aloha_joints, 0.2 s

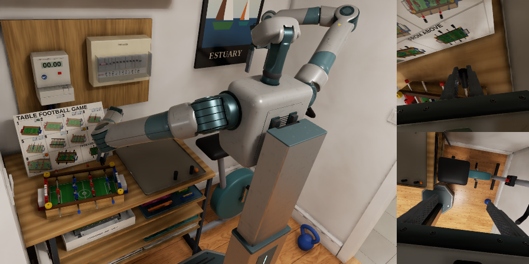R joints -15 130 22 117 127 -75 35, 461 -387 1376, 0 0 -100, 0 -100 0, 128. L joints 53 36 -69 70 49 -90 -157, 651 404 889, -5 32 -95, -18 -94 -30, 20. Torso joints 917. Base. Camera -569 806 1903, 65 -54 -53, -57 -81 14
[0.922, 0.632, -1.207, 1.224, 0.855, -1.568, -2.738, 0.16, -0.255, 2.278, 0.381, 2.042, 2.211, -1.316, 0.616, 1.00, 0.917, 0.000, 0.000, 0.000]

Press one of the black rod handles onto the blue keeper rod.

[0.919, 0.623, -1.251, 1.268, 0.773, -1.612, -2.659, 0.00, -0.255, 2.277, 0.381, 2.042, 2.210, -1.316, 0.616, 1.00, 0.917, 0.000, 0.000, 0.000]
